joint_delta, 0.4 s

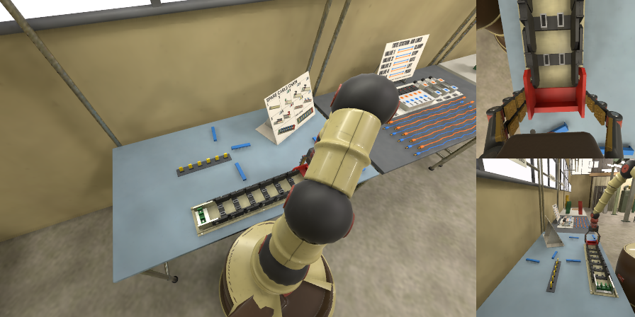R joints 65 12 42 96 0 30 -141, 239 -455 880, 0 0 -100, 97 -25 0, 109. Torso joints 249. Base. Camera 33 142 1732, 48 -34 -81, -59 -81 0

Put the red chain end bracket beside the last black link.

R500510505495500489500492 B500500500
